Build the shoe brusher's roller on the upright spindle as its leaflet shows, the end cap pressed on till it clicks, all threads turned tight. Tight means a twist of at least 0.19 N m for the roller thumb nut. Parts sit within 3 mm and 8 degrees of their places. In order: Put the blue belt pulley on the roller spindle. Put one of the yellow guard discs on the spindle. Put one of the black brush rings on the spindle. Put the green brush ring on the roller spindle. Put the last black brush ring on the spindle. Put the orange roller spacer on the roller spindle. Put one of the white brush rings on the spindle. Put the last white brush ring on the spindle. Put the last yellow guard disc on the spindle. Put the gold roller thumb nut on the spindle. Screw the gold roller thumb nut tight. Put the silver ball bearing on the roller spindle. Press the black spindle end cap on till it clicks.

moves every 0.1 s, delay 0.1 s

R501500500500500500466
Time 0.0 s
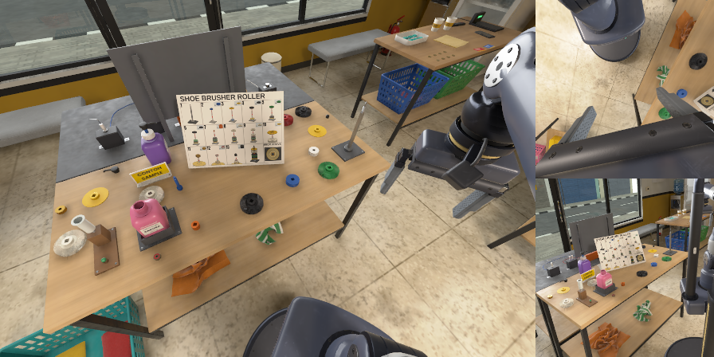C552 R568583302500600501410500544110e541526222 E525551

R501505503499502502500
R502512509498504504500
R504523516496508508500
R507534522494512512500
R509543526493516514500
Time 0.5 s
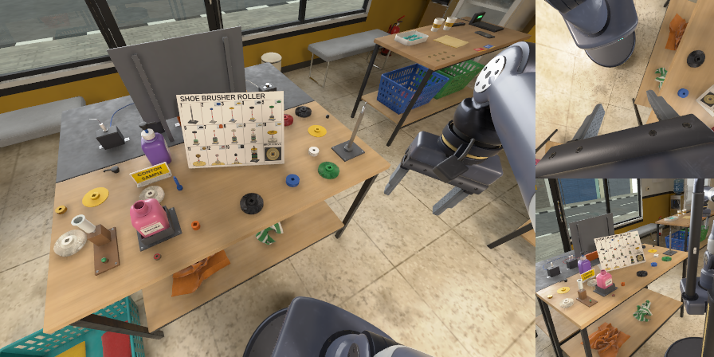C551 R570591308491600496415494552076e543525229 E525551

R509548526492518515500
R509550522492519515500
R510550519492520515500
R510549516492521514500
R511550513492521514500
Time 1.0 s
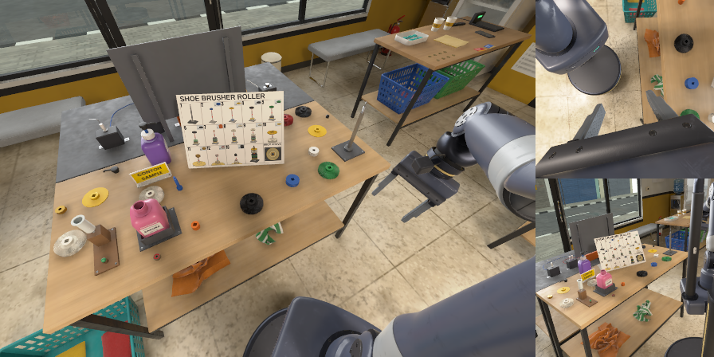C552 R575617320461591490441484579076e557526258 E525551

R510549510492521513500
R509549508492521513500
R508548505492521512500
R508547502491521512500
R507545500491521511500
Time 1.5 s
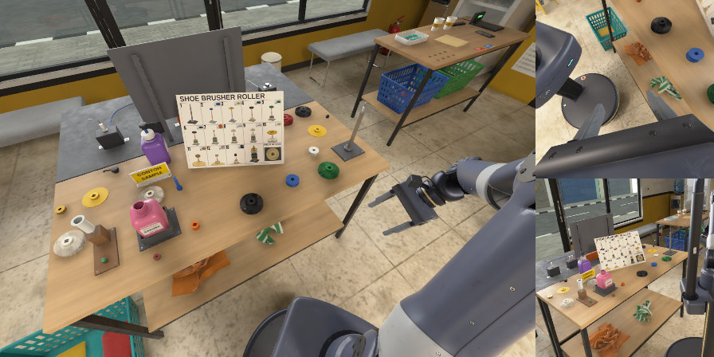C552 R580644325437577497481488597076e577538278 E525551

R506540499492519509500
R504532498493515507500
R503521498496510505500
R501512498498505503500
R500504499
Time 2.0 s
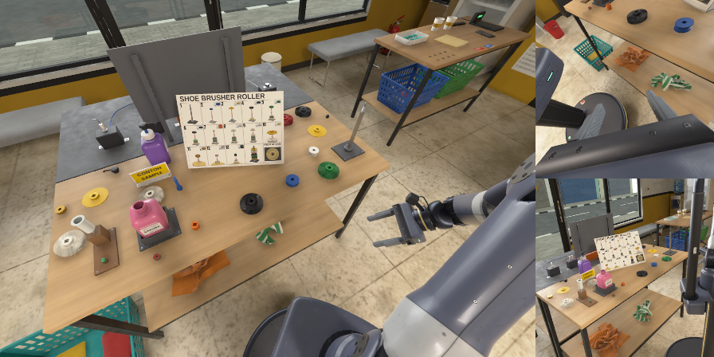C552 R582662324426567507510500600076e592552287 E525551

hold
R500499499500500499500
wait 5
R500499499
hold
hold
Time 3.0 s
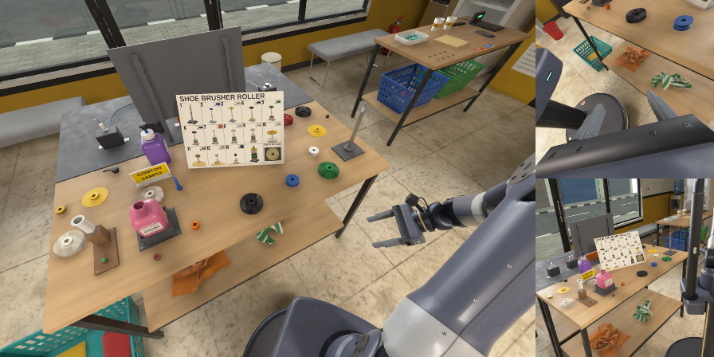C552 R582662324426567507510500600076e593553287 E525551

hold
B502499503
B506497510
B511493520
B517490531
B523487540
